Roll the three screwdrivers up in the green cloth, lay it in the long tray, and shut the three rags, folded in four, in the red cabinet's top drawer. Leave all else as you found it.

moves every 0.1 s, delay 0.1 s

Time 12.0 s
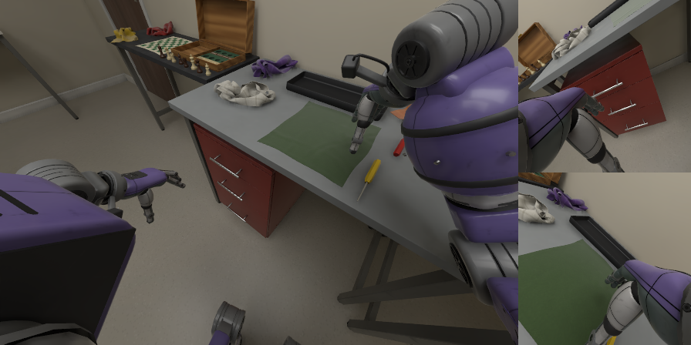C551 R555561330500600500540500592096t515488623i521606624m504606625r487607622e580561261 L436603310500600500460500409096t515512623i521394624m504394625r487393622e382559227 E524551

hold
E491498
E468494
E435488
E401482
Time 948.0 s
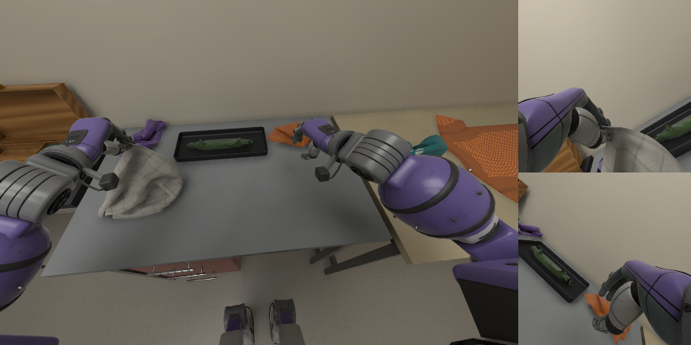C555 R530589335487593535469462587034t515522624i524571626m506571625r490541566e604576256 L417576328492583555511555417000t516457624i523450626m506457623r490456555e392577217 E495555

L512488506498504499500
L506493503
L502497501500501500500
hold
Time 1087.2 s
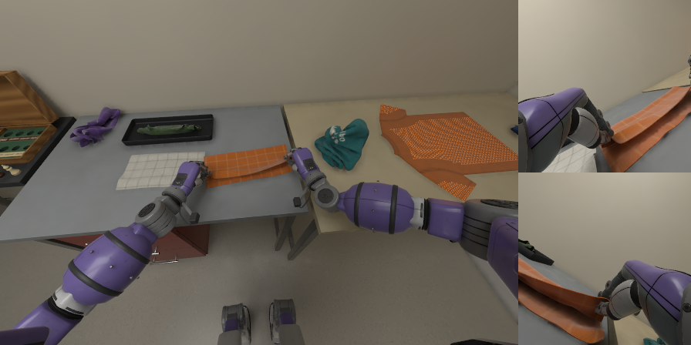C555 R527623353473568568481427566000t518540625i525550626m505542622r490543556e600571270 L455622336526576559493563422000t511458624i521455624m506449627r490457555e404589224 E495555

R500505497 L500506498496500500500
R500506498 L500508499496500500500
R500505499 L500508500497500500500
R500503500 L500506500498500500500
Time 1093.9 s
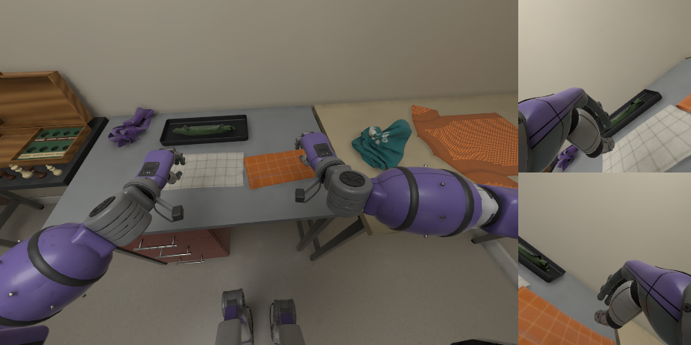C555 R531596337495582557487443581017t515531625i523562626m506562625r490540566e609558269 L442599324495585553500553415016t515469624i524438625m506437625r490460566e390576224 E495555

B504540501
B504540500
B504540500
B504541500
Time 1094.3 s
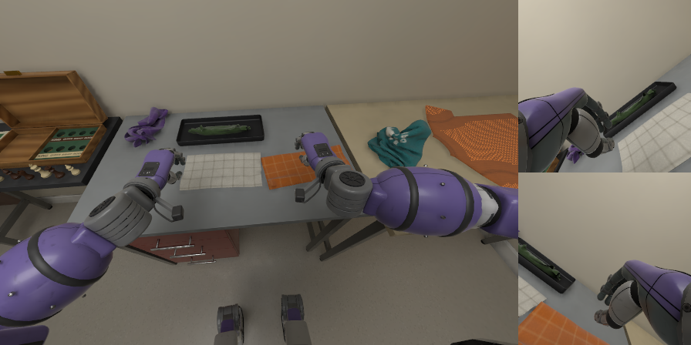C555 R531596337495582557487443581017t515531625i523562626m506562625r490540566e609558269 L442599324495585553500553415016t515469624i524438625m506437625r490460566e391576224 E495555

B504541501
B505542501
B505541501
B504540500
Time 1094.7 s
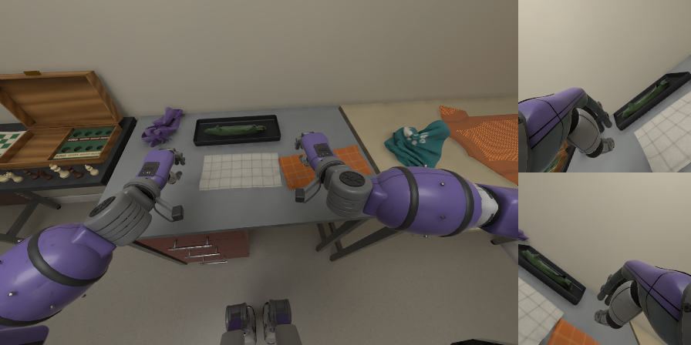C555 R531596337495582557487443581017t515531625i523562626m506562625r490540566e609558269 L442599324495585553500553415016t515469624i524438625m506437625r490460566e391576224 E495555

B504540500
B504539500
B504539501
B504537501
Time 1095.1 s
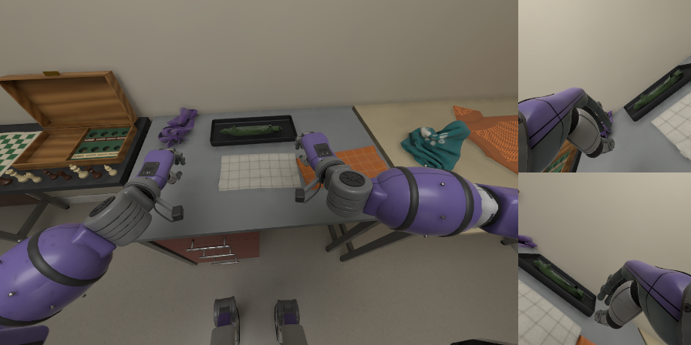C555 R531596337495582557487443581017t515531625i523562626m506562625r490540566e609558269 L442599324495585553500553415016t515469624i524438625m506437625r490460566e391576224 E495555

B504536501
B503536500
B503535500
B503532500
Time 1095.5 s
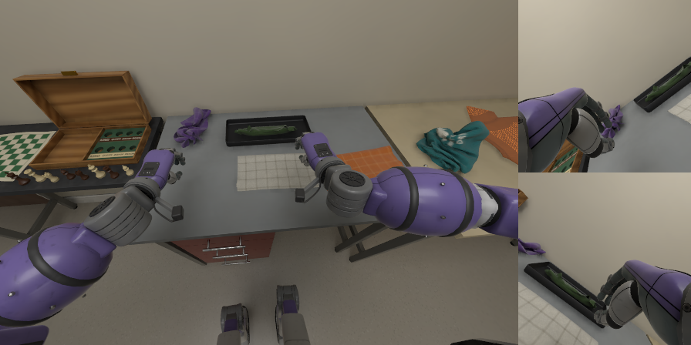C555 R531596337495582557487443581017t515531625i523562626m506562625r490540566e609558269 L442599324495585553500553415016t515469624i524438625m506437625r490460566e390576224 E495555

B503530501
B503529501
B503527500
B503525500
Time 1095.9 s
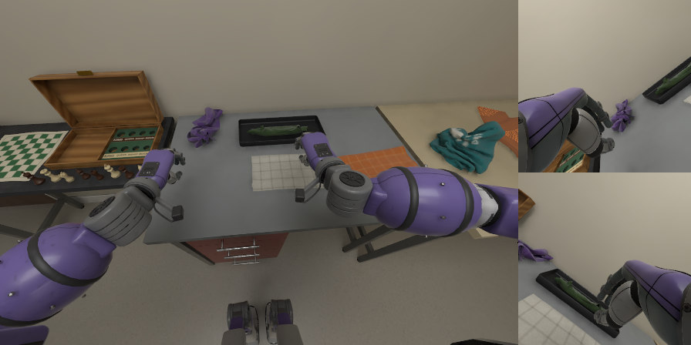C555 R531596337495582557487443581017t515531625i523562626m506562625r490540566e609558269 L442599324495585553500553415016t515469624i524438625m506437625r490460566e391576224 E495555

B502523500
B502520500
B502518500
B502516500
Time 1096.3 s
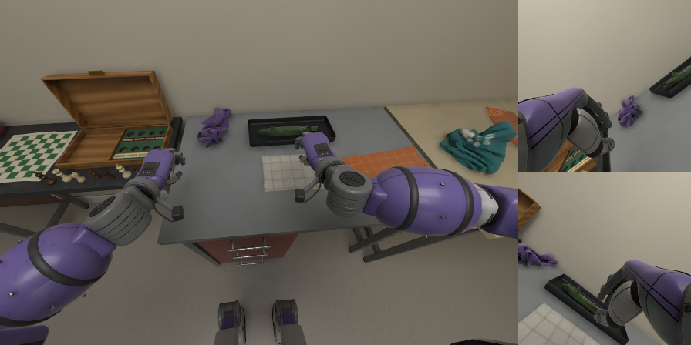C555 R531596337495582557487443581017t515531625i523562626m506562625r490540566e609558269 L442599324496585553500553415016t515469624i524438625m506437625r490460566e391576224 E495555

B501514500
B501511500
B501508501
B501506501
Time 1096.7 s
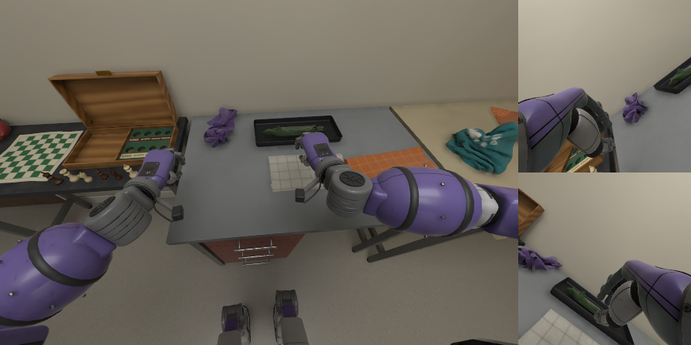C555 R531596337495582557487443581017t515531625i523562626m506562625r490540566e609558269 L442599324496585553500553415016t515469624i524438625m506437625r490460566e391576224 E495555

hold
hold
hold
R495501505500502504500t500501500i500499500
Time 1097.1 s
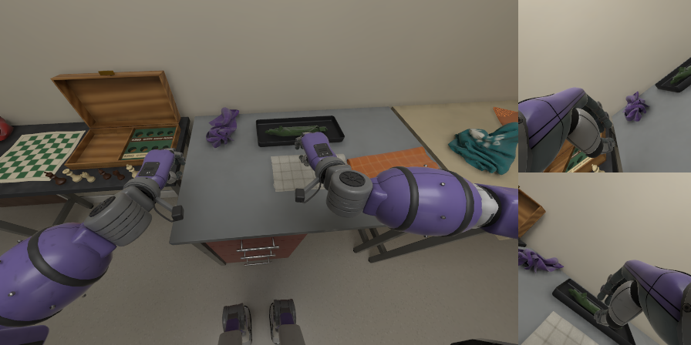C555 R531596337495582557487443581017t515531625i523562626m506562625r490540566e609558269 L442599324496585553500553415016t515469624i524438625m506437625r490460566e391576224 E495555

R487503511499504508500
R480505517499506512500
R477506520499507515500
R476508521499507516500
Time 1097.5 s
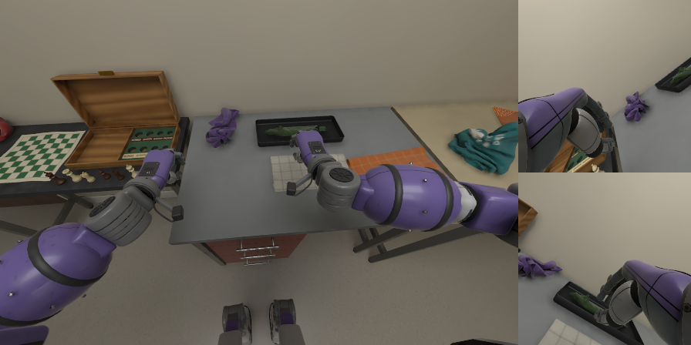C555 R526597341490582557497443582015t515532625i523562626m506562625r490540566e605562272 L442599324495585553500553415016t515469624i524438625m506437625r490460566e391576224 E495555

R475509521498507516500
R475510521498508515500e472518513
R476510521499508515500e472516512
R476510520499507516500
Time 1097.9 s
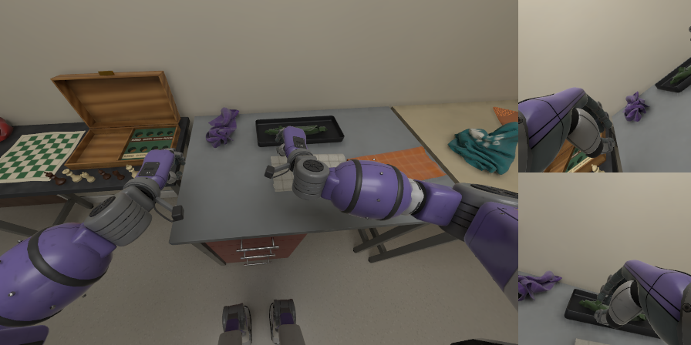C555 R515601350477579556519447583015t515532625i523562626m506562625r490540566e593571278 L442599324495585553500553415016t515469624i524438625m506437625r490460566e391576224 E495555

R476511520499507516500
R475512520499507515500
R474513520499507514500
R474515521499506512500e466511507
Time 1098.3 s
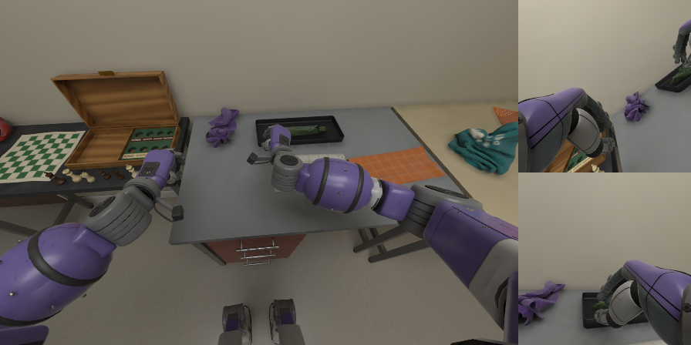C555 R504606359465574558539455580015t515532625i523562626m506562625r490540566e580578281 L442599324495585553500553415016t515469624i524438625m506437625r490460566e391576224 E495555

R473516523499505511500e463509508
R471518523499505511500e460508507
R471520522499505511500e459507505
R471520523500505511500e457505505
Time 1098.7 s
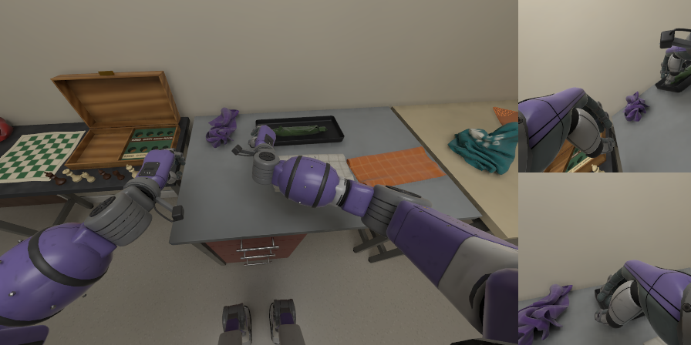C555 R493613369458568560553465577015t515532625i523562626m506562625r490540566e565582284 L442599324495585553500553415016t515469624i524438625m506437625r490460566e391576224 E495555

R474520522500505511500e456502504
R477519518499505510500e459500502
R480518516499505510500e461497502
R483517513499504509500
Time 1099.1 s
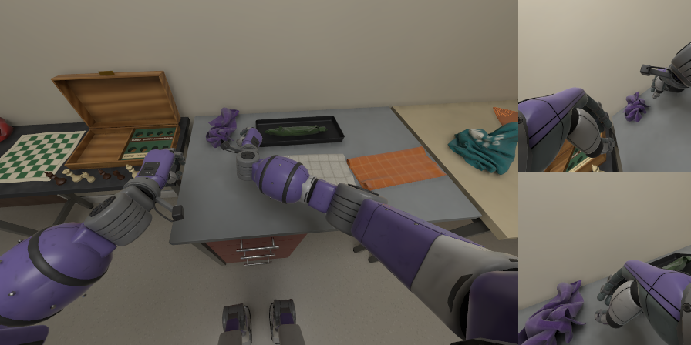C555 R481621378452561563563475573015t515532625i523562626m506562625r490540566e547584285 L442599324495585553500553415016t515469624i524438625m506437625r490460566e391576224 E495555

R487513511500503507500
R490511508500502503500
R492510506
R494507503e485491504
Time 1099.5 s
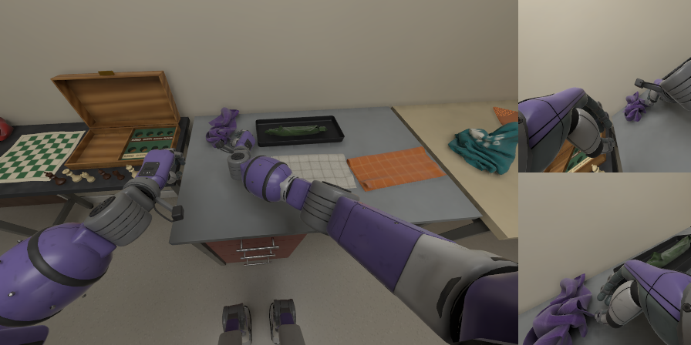C555 R475627383449557565569482570015t515532625i523562626m506562625r490540566e533581286 L442599324495585553500553415016t515469624i524438625m506437625r490460566e391576224 E495555

R497505502
hold
hold
hold
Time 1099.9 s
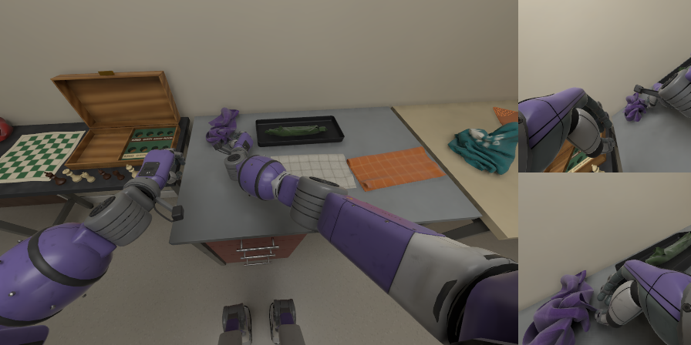C555 R473630384449557565569482570015t515532625i523562626m506562625r490540566e528579287 L442599324495585553500553415016t515469624i524438625m506437625r490460566e391576224 E495555

R500498500 L500499500
Re509507504 L500498500e498503503
R500499500e515515506 Le496508505
Re517522507 Le495511507
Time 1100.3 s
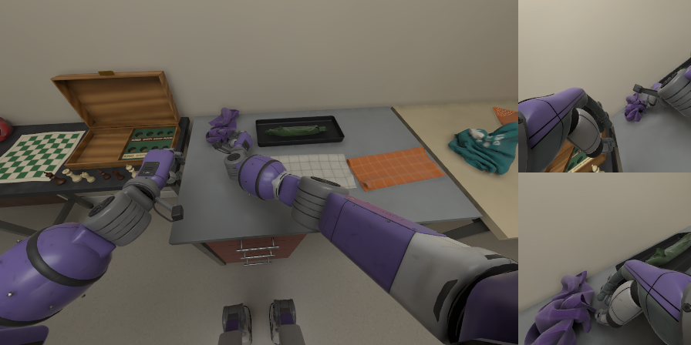C555 R473628383449557565569482570015t515532625i523562626m506562625r490540566e530579287 L442598324495585553500553415016t515469624i524438625m506437625r490460566e391576224 E495555

R500498501e515521506 Le494512507
Re513520506 L500500500e495512507
R500500501e510516505 Le496510506
R500501500e505510503 L500500501
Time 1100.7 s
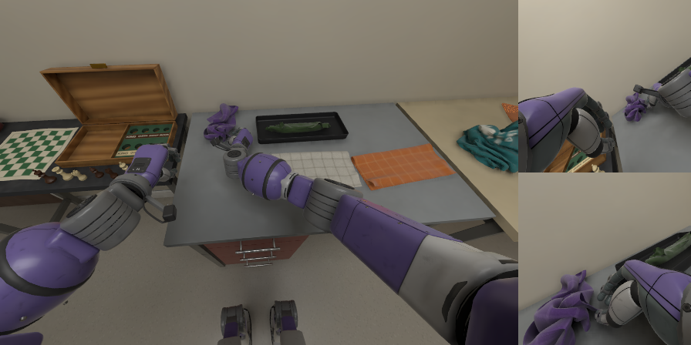C555 R473621380449557564569482570015t515532625i523562626m506562625r490540566e536580286 L442591321496585552500553415016t515469624i524438625m506437625r490460566e389573223 E495555

R500500500e502504501
hold
hold
hold
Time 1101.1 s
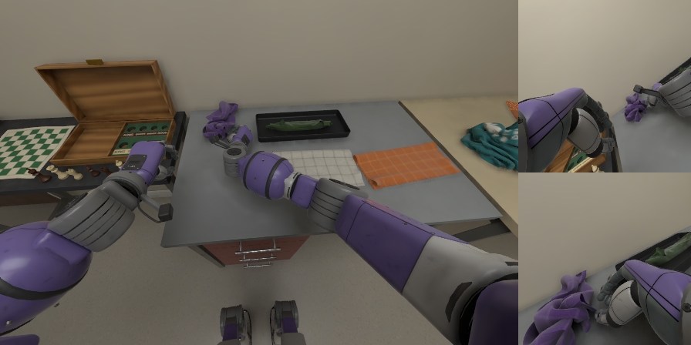C555 R473618379449557565569482570015t515532625i523562626m506562625r490540566e538580286 L442588320496585553500553415016t515469624i524438625m506437625r490460566e388572224 E495555

R498502500
R497502499
R495502500
R495502500
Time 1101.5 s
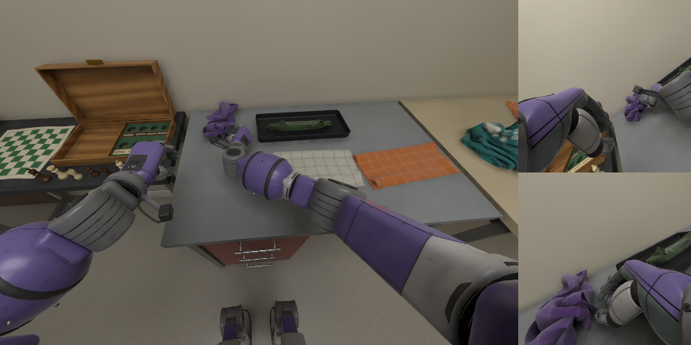C555 R473619379449557565569482570015t515532625i523562626m506562625r490540566e537580286 L442588320495585553500553415016t515469624i524438625m506437625r490460566e388572224 E495555

R494501502
R495500504e492494504
R495500505e492492506
R495500505e492492505
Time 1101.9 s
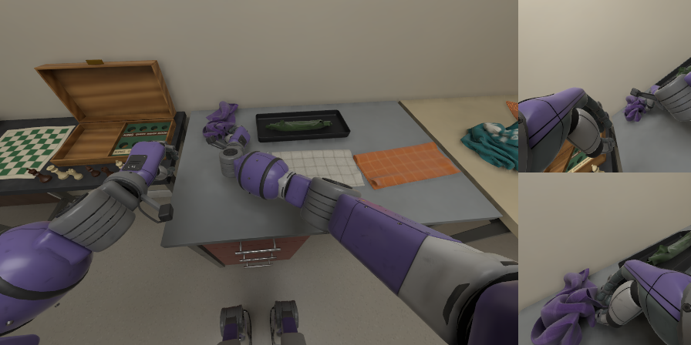C555 R470619380449557565569482570015t515532625i523562626m506562625r490540566e534579287 L442588320495585553500553415016t515469624i524438625m506437625r490460566e388572224 E495555

R495500505e492492505
R496500505e492492504
R497500504e493493503
R497500503e495495503
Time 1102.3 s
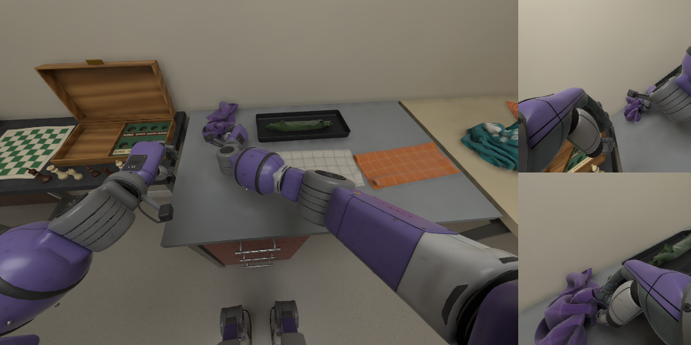C555 R469619382449557565569482570015t515532625i523562626m506562625r490540566e531575289 L442588320495585553500553415016t515469624i524438625m506437625r490460566e388572224 E495555

Re498497502
hold
hold
hold
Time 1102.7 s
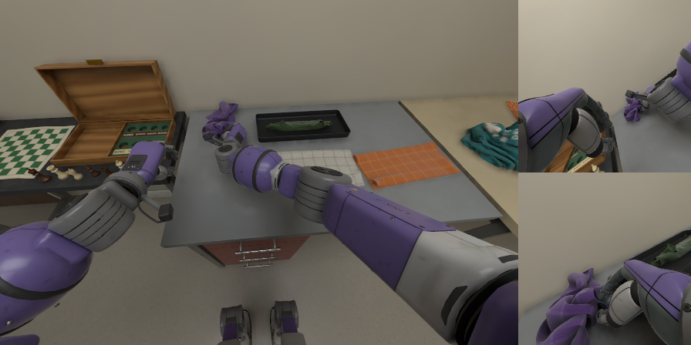C555 R468619383449557565569482570015t515532625i523562626m506562625r490540566e529574290 L442588320495585553500553415016t515469624i524438625m506437625r490460566e388572224 E495555

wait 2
Rt500506500i500494500m500495500
R500499500
Rt500506500i500493500m500495500e502496503
R500499500t500506500i500493500m500495500
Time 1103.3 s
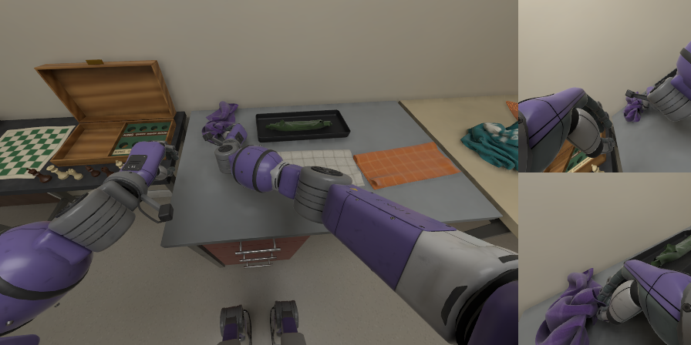C555 R468619383449557565569482570006t515537625i523556626m506558625r490540566e529574290 L442588320495585553500553415016t515469624i524438625m506437625r490460566e388572224 E495555

R500499500t500506500i500493499m500495500
R500498499t500507500i500492498m500495500
Rt500506499m500495500
Rt501503499i499498500m500495500
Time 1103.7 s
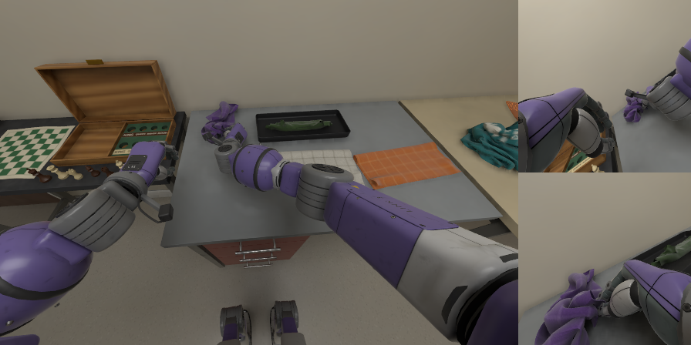C555 R468618383449557565569482570000t514540626i525550626m506553626r490540566e530573291 L442588320495585553500553415016t515469624i524438625m506437625r490460566e388572224 E495555

Rt501505498i499497499m500498499
Rt502519494i497493497m500495496r500501499
Rt504530490i496488495m499491494r500500497
Rt505536485i494485493m499486492
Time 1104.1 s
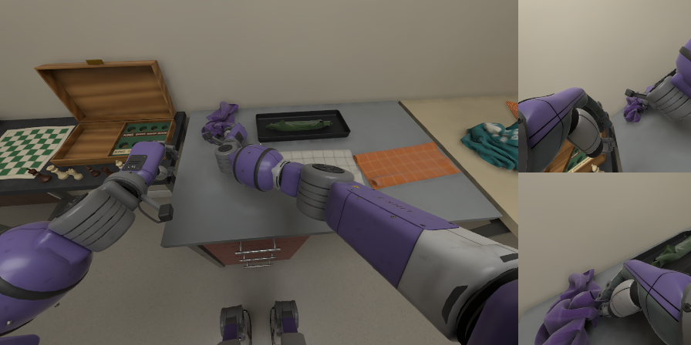C555 R468618383449557565569482570000t514542625i524550625m506552626r490540565e530573291 L442588320495585553500553415016t515469624i524438625m506437625r490460566e388572224 E495555

Rr500500497
Rr500500497
Rt506529487i493489495m501487493r500500497
Rt505520493i495492497m502491496r500500497
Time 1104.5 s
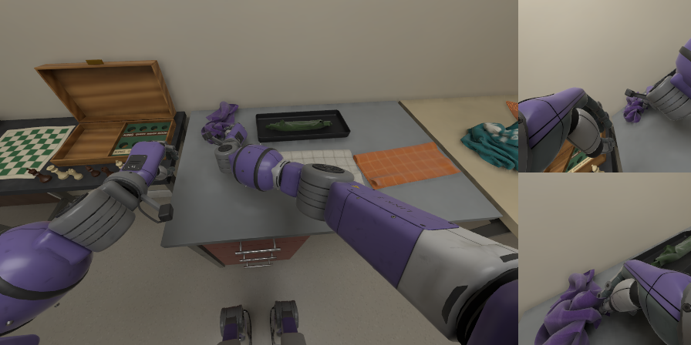C555 R468618383449557565569482570000t512545625i526547625m503552626r490540561e530573291 L442588320495585553500553415016t515469624i524438625m506437625r490460566e388572224 E495555

Rt505516494i496493497m502493496r500501497
Rr500501497
Rm501492496
Rt504517494r500501498
